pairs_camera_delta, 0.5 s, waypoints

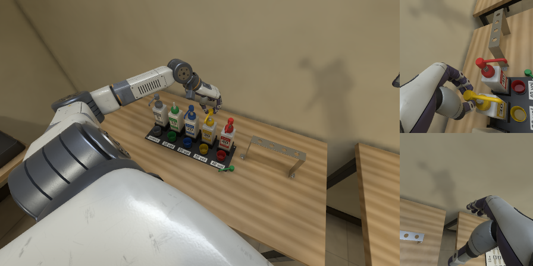R 417 -131 354, 0 61 79, 69 -57 44, 96, tips 15 -12 123, 21 106 124, 4 106 125, -13 107 122, -28 104 102. L 45 -96 740, 4 61 79, -98 18 -8, 17, tips 15 -31 124, 23 -63 125, 6 -62 125, -10 -42 56, -22 -41 51. Base. Head 44 52. Camera 773, 0 -61 -79

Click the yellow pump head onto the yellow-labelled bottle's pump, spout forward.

R: position x=+0 y=+0 z=+0 thumb thumb_x=+0 thumb_y=+0 thumb_z=+0 | L: position x=+0 y=+6 z=+8 rotation rx=-0.8 ry=-0.3 rz=-0.4 grip=-15 thumb thumb_x=+2 thumb_y=-14 thumb_z=-4 index index_x=-1 index_y=+8 index_z=-2 middle middle_x=+0 middle_y=+6 middle_z=-3 ring ring_x=+0 ring_y=+0 ring_z=+1 little little_x=+1 little_y=+1 little_z=+1 | base forward=+0 left=+0 turn_left=+0.0
